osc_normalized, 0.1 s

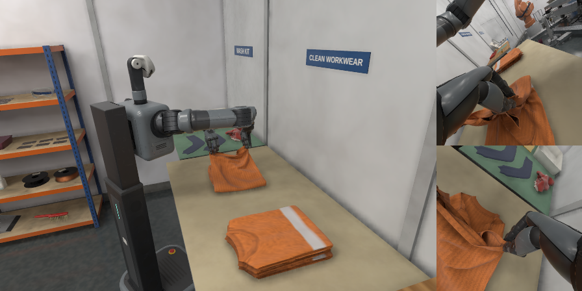R 597 -170 160, -17 -28 -95, 52 79 -33, 0, tips 16 38 124, 24 51 125, 6 51 126, -13 48 121. L 415 -63 156, -10 -25 -96, 34 90 -27, 1, tips 16 -34 124, 24 -50 125, 6 -53 126, -13 -47 121. Base. Camera -513 -1190 791, 61 70 -38, 74 -67 -6

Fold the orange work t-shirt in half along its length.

[0.036, 0.060, -0.050, -0.009, 0.006, 0.009, 1.00, 0.000, 0.000, 0.000, 0.000, 0.000, 0.000, 0.000, 0.000, 0.000, 0.000, 0.000, 0.000, 0.050, 0.043, -0.056, -0.010, -0.002, 0.006, 1.00, 0.000, 0.000, 0.000, 0.000, 0.000, 0.000, 0.000, 0.000, 0.000, 0.000, 0.000, 0.000, 0.000, 0.000, 0.000]
